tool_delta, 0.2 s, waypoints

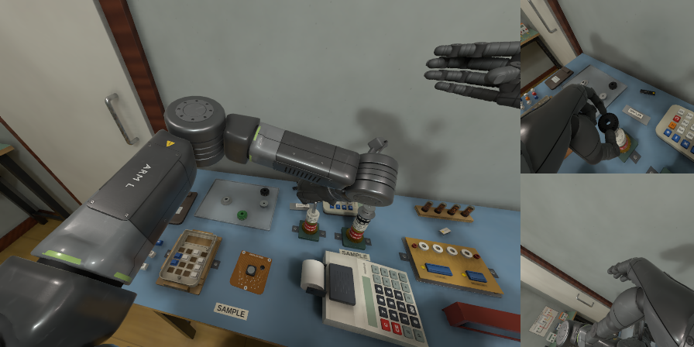R 262 65 283, -99 3 17, 17 1 99, 96, tips 15 -12 123, 21 106 124, 4 106 125, -13 107 122, -28 104 102. L 145 402 365, 21 94 27, 79 0 -62, 17, tips 17 -25 107, 17 -69 108, 7 -45 62, -10 -43 56, -22 -42 50. Camera 569, -2 65 76, 100 2 0

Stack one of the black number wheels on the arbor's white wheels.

R500499501500500500500 L495500511500500500485t500493497i501507497m500501501r500500500l500500500
